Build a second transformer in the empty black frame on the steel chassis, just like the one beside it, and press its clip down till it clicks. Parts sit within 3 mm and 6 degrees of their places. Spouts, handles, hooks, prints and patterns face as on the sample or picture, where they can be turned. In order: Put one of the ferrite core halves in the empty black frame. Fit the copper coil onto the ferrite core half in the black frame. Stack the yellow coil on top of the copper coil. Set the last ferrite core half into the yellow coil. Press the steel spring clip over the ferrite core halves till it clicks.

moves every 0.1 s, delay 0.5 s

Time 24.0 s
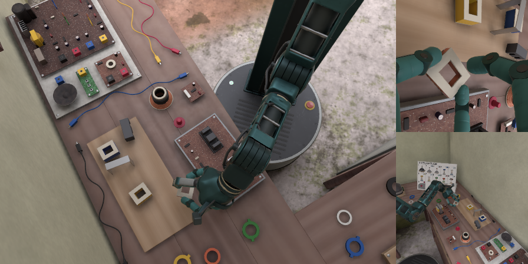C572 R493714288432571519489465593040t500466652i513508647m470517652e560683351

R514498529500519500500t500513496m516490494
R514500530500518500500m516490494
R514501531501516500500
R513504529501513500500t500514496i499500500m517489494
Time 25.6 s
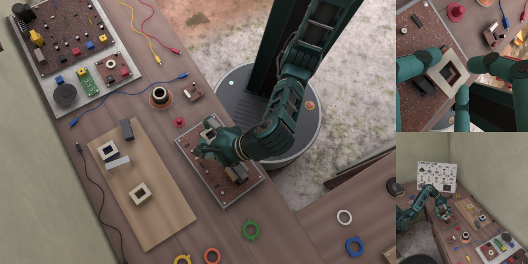C572 R509716324459571557550465579040t500465652i514508647m470517653e567688363

R500504500m517489494
R500505500m517489493
R500505500
R500505500m517489493
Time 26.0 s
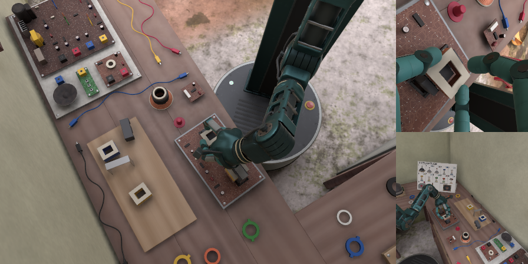C572 R510717323459570558550464579040t500465652i514508647m470517653e567687362

R500505500i499500500m517489494
R500505500m517489494
R500504500m517489493
R500504500m517489493
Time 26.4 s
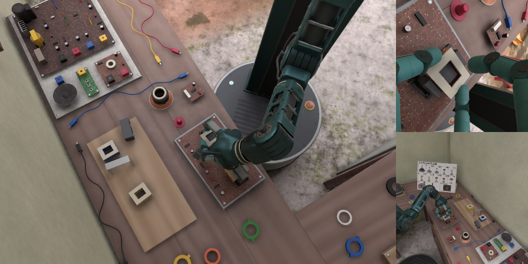C572 R510719323459570558550464579040t500465652i514508647m470517652e567687363

R500505500m517489493
R500504500m516489494
Rm516489494
Rm516489494
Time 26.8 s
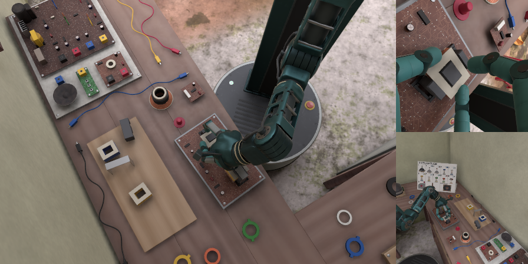C572 R510721323459570558550464579040t500465652i514508647m470517652e567688363

Rm516489494
Rm516489494
Rt500507498m508494497
Rt500499500m501500500
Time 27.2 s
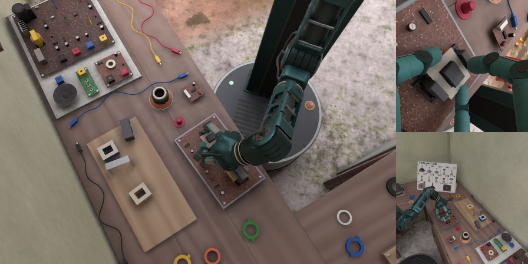C572 R510722323459570558550464579042t500464653i514508647m469518653e567688363

R500500501i501501500m499500500
Rt500499500i502501500m499501500
Rt500498500i503502500m499501500
R500500500t500498500m498501500
R500496498t500492500i514508503m493504500
R500488495t500493500i517510504
R497483491500497500500t500497500i516509504m497502500
R493481487501492500500t500501500
R489483485501487501500i505503501m501499500
R487487485501484501500
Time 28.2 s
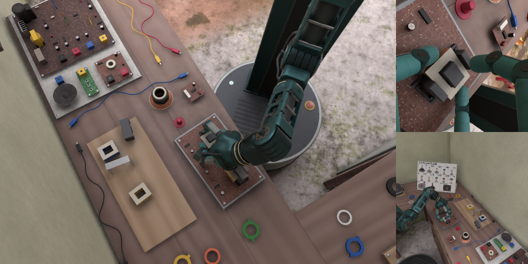C572 R510721323459570558550463579056t500458653i522513649m465520653e567688363

R486491487500482501500
R486494488500481501500
R486496489501481501500
R486497489501481501500
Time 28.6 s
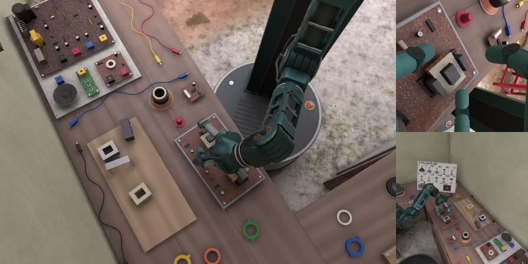C572 R507714318452569554541463583067t500457653i534520652m463521653e566687360

R487498489500481501500
R487499490500481501500
R487499491500481501500
R487499491500481501500
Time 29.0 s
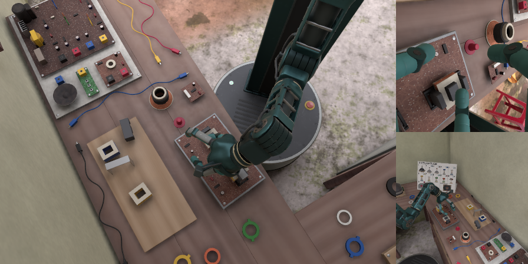C572 R500711312438568540517462591067t500458653i535520652m463521653e565687361

R486500491500482501500
R486500491500482501500
R486501491500481501500
R486501491500481501500
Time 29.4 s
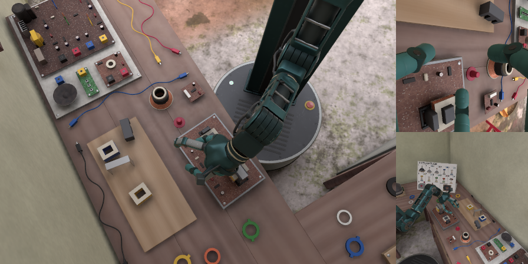C572 R494711307429567521491462592067t500458653i535520652m463521653e565688365

R486501491499481501500
R485501491499481501500
R484501490500481501500
R484502490500481501500
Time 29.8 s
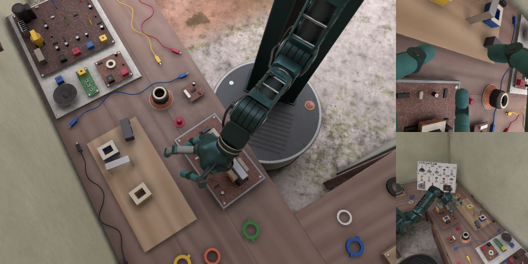C572 R488711302425566500467462586067t500458653i535520652m463521653e564688367

R483503490500481501500
R482503489500482501500
R482502489499483501500
R483503489499485501500
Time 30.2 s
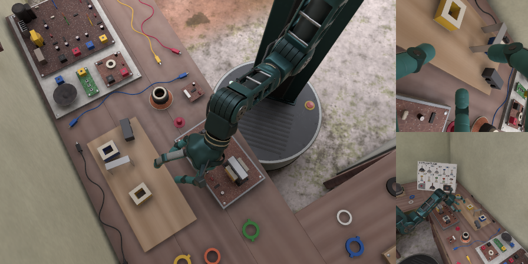C572 R481711297428565476442462572067t500458653i535520652m463521653e559687366

R484504490500488501500
R484504490500493500500
R489503492
R495501496500499500500
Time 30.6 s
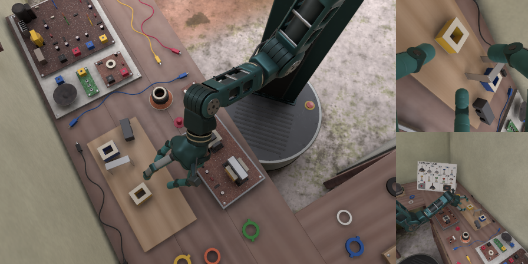C572 R474712292435563457426461555067t500458653i535520652m463521653e551685364

hold
hold
R495508497t500503500i498499501m503498500
R490518492t500504499i497498500m504498499
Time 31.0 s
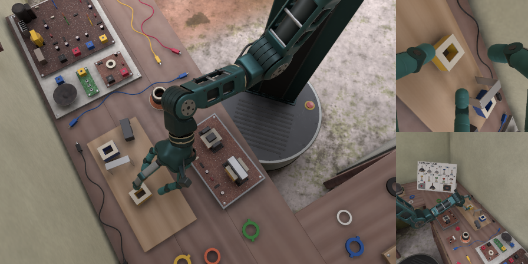C572 R469714288439563452421461548067t500458653i535520652m463521653e544682360

R487522489t500512497i486492496m515491496
R486523489t500501500i499499500m501499500
R489519492t500508499i491495498m509495498
R493513494t500497502i505503502m495503502
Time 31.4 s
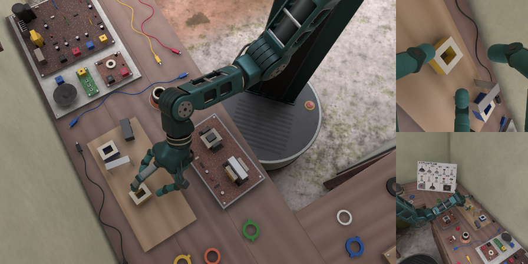C572 R467716286440563451421461548065t500459653i535520652m465520653e543681360

R496506497
Rt500495501m494503502
R500500500t500498500
Rm499500500
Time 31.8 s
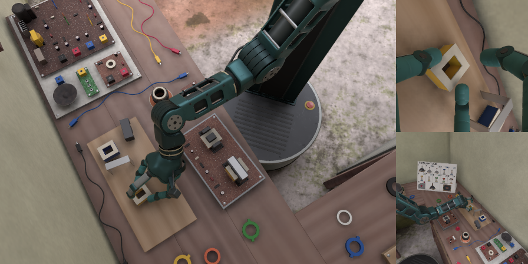C572 R462725283440563451421461548050t500465652i528516651m471516651e538678356

Rt500504500i498499500m503498500
Rt500509500i493496500m508495500
Rt500503499i496498499m504497499
Rt500512496i484491495m516491494
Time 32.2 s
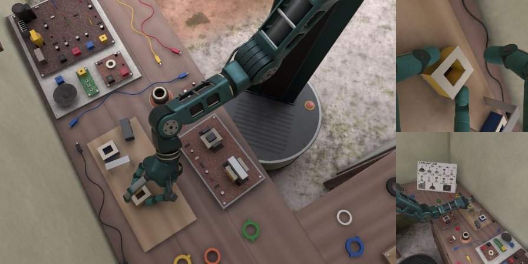C572 R461726282439563451421461548058t500462653i532518652m467519653e537677355

Rt500501500i497498500m501499499
Rt500499501i498499502
Rt500507498i496498499m510494497
Rt500519493i481489490m524486489
R500499500t500528487i471483480m533481480
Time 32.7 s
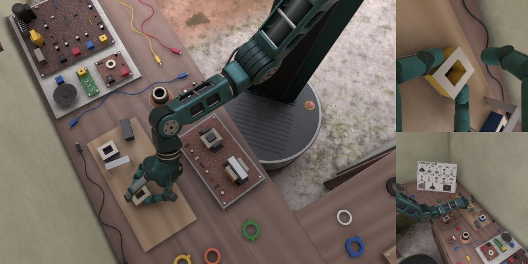C572 R461726282440563451421461548047t500468652i527516652m472516653e537677355

R503493502t500526488i480488486m530483482
R508486506t500525489i492495496m529483484
R517482514500501500500t500523491i504502506m527484486
R527482522t500521492i508504508m525486488
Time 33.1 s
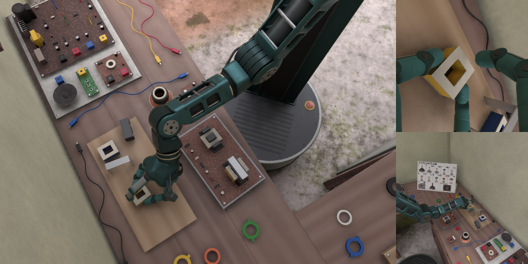C572 R461726282440563451421461548036t500469652i516509649m475514652e537677355

R534484527500501500500t500519493i507504505m523487489
R538486530t500517494i506503503m521488491
R540488532500502500500t500516495i505503502m519489492
R540490532t500515495i504502502m518489492
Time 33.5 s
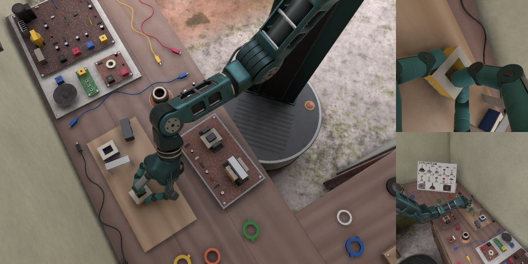C572 R464722284440563451421461548025t500470652i497498637m475514652e541680358

R541492532500502500500
R541493532500502500500m518490493
R539495531
R535497529500501500500
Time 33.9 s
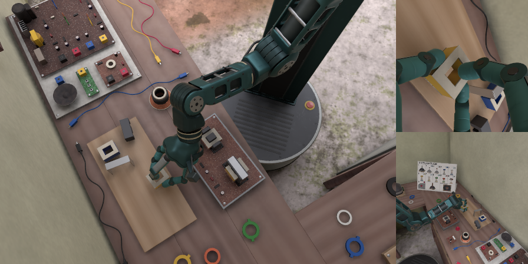C572 R478716296439563452422461549027t500470652i505503644m475515652e556687369

R530500524
R524502519500501500500t500514495i501501500
R517505513i501501501m517490493
R510506508
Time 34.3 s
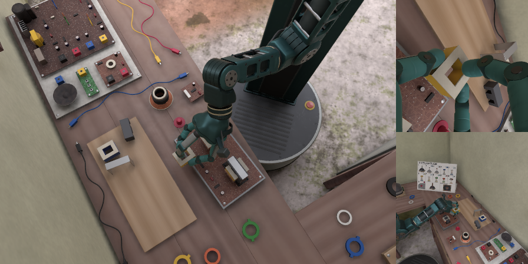C572 R498712311438563454423461551029t500469652i508505646m475515652e573690380

R504504503
hold
R500501500
hold
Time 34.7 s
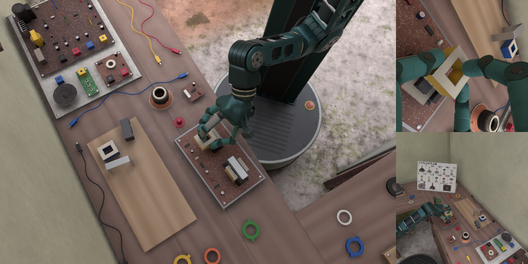C572 R509712320437563455424461552030t500469652i509505646m475515652e586689387

hold
R501501501499500501500
R501501502
R502502502498500500500
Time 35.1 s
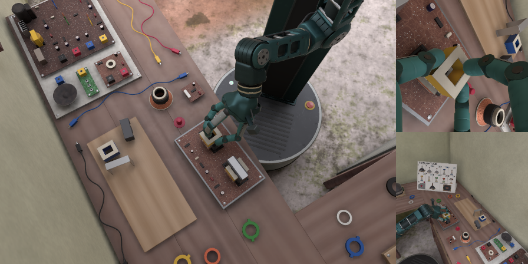C572 R510714321437563455424461552030t500469652i509505647m475515652e587688388

R501502502498500500500
R501503501
R501504500
R500505500
R500505500
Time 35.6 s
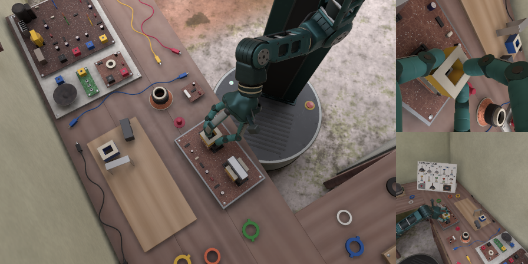C572 R510714322437562454424462553030t500469652i509505647m475515652e589688389

R500504500
R501504500
hold
hold
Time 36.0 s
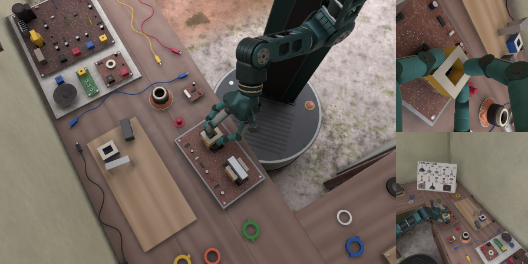C572 R510716322437562453424462553030t500469652i509505647m475515652e590688389

R500502500
hold
Rt500510497m513492495
R500501500t500503499m504497499
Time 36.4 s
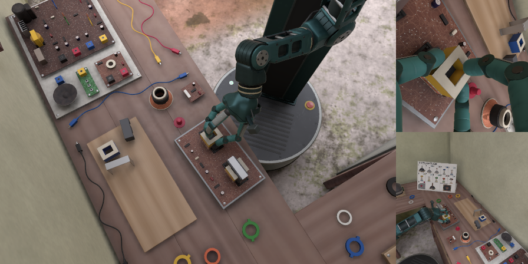C572 R510717322436561453424462553030t500469652i509505647m475515652e590688389

Rt500499500m499500500
Rt500499500i501501500
R500501500t500498500i502501500m499501500
R500500500t500498500i503502501m498501500
R499499500t500494500i508505502m495503500
R499492502t500489500i520512505m489506500
R497484504500501501500t500485500i525515505m487507500
R485479507500502501500i523513503m489506500
R469479509500504500500t500495500
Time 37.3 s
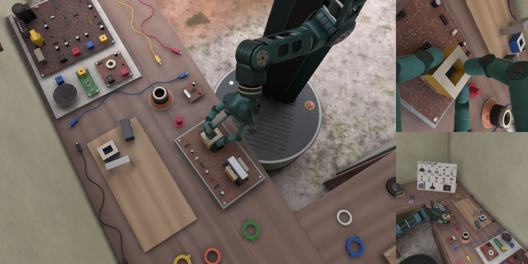C572 R510717322437562453424462553035t500466652i511506647m472516653e590688389

R455484509501506499500i507504500
R447492508501508499500
R445498507501509500500
R445502507501510500500i501501501
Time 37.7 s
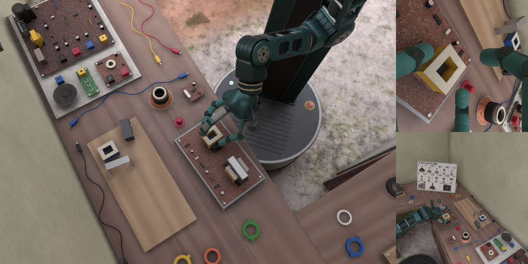C572 R508711324435561454425461554073t500452653i535520652m460523653e588688388

R446504506501510500500
R447506505501509500500
R452507504501507500500
R459507504501505500500
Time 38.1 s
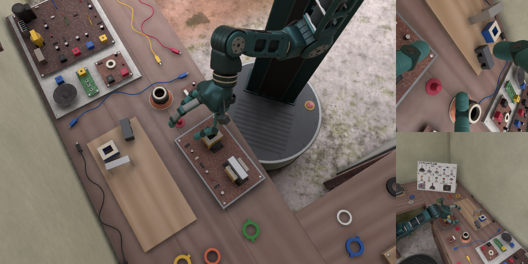C572 R483707328431562463432462563081t500451653i541524652m458524653e571690380

R469506503500504500500
R478504502
R488502501
hold
